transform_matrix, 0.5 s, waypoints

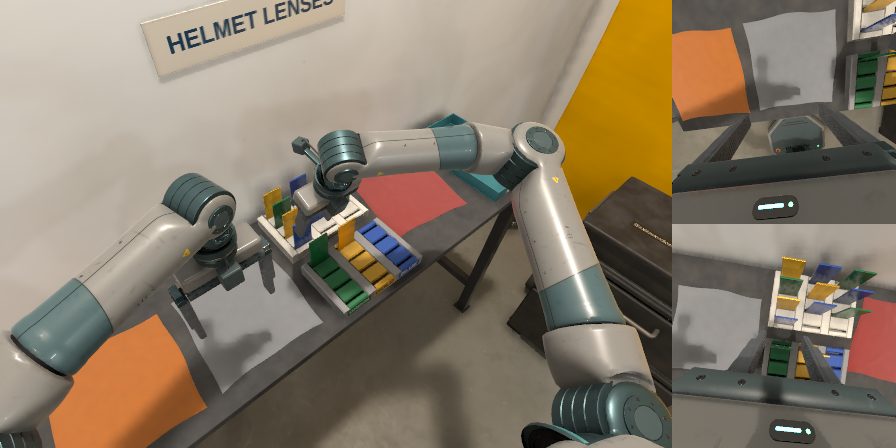R 670 -203 155, 34 0 -94, 0 -100 0, 65. L 577 42 188, 0 0 -100, 0 -100 0, 128. Base. Camera 195 137 829, 50 -42 -76, -64 -77 1
right matrix: 0.940 -0.004 0.342 0.670 -0.004 -1.000 -0.002 -0.203 0.342 0.001 -0.940 0.155; gripper: 0.065
left matrix: 1.000 0.000 -0.001 0.577 0.000 -1.000 0.002 0.042 -0.001 -0.002 -1.000 0.188; gripper: 0.128
base: 0.000 0.000 0.000

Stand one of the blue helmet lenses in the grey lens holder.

right matrix: 0.939 -0.005 0.343 0.720 -0.004 -1.000 -0.003 -0.203 0.343 0.001 -0.939 0.119
left matrix: 1.000 0.000 -0.001 0.577 0.000 -1.000 0.002 0.041 -0.001 -0.002 -1.000 0.188
